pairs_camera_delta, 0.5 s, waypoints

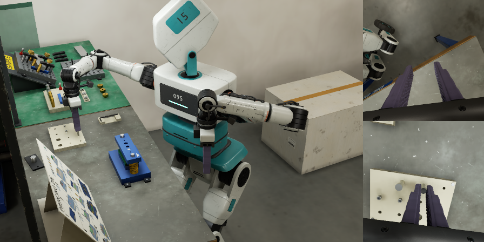R -468 29 2110, 2 86 51, 37 47 -80, 11. L 89 157 1657, 2 86 50, -2 50 -86, 44. Base. Camera 1994, -2 -86 -51

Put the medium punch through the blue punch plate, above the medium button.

R: position x=+0 y=-21 z=-12 rotation rx=-0.1 ry=+0.0 rz=+0.0 grip=-11 | L: rotation rx=+0.0 ry=+0.0 rz=+0.1 | base forward=+0 left=+0 turn_left=+0.0
